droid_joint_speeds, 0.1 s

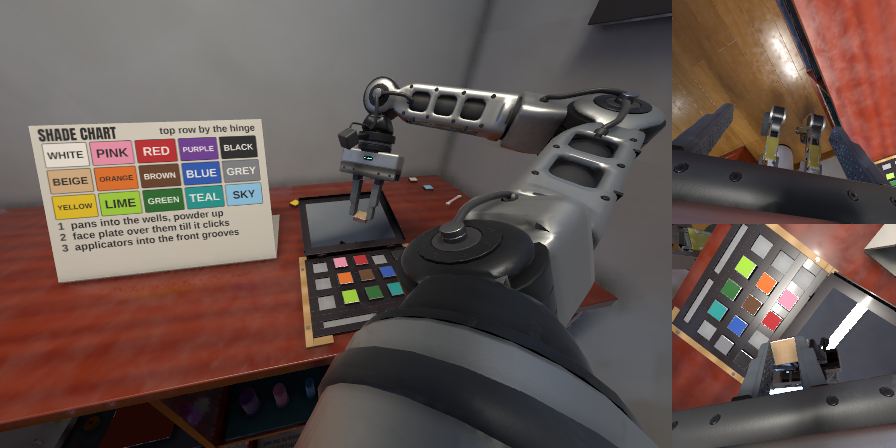R joints 62 117 -55 112 -56 94 -89, 234 -449 109, 0 32 -95, 100 0 0, 27. L joints 139 27 -115 81 -49 97 -133, 442 146 253, 0 0 -100, 0 -100 0, 110. Torso joints 219. Base. Head -60 34. Camera 84 -77 351, 41 -72 -57, -87 -50 0

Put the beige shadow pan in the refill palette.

[-0.08, -0.53, 0.41, 0.49, 0.00, 0.20, 0.07, 1.00, 0.00, 0.00, 0.00, 0.00, 0.00, 0.00, 0.00, 0.00, 0.000, 0.000, 0.000, 0.00, 0.00, 0.00]
